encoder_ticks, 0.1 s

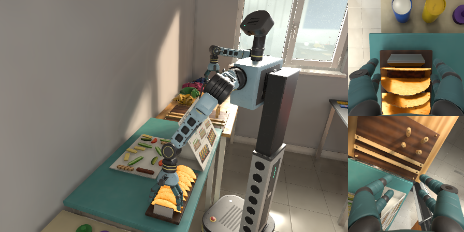R joints 91 52 -81 107 -87 99 8, 454 -198 1147, 0 0 -100, -67 -74 0, 53, tips 19 -35 131, 19 35 131, -19 35 131, -19 -35 131. L joints 60 120 -123 91 -98 30 4, 33 700 901, -13 28 -95, 91 41 0, 110, tips 19 63 131, 19 -64 131, -19 -63 131, -19 63 131. Torso joints 824. Base. Camera -494 1212 1629, 62 -66 -42, -72 -69 1
3081,2637,1126,3271,1064,3171,2140,53,19,-35,131,19,35,131,-19,35,131,-19,-35,131,2734,3418,652,3078,935,2394,2094,110,19,63,131,19,-64,131,-19,-63,131,-19,63,131,824,0,0,2048

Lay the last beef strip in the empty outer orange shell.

3080,2637,1126,3270,1063,3170,2139,54,19,-35,131,19,35,131,-19,35,131,-19,-35,131,2698,3505,784,3172,933,2497,2079,110,19,63,131,19,-64,131,-19,-63,131,-19,63,131,824,0,0,2048
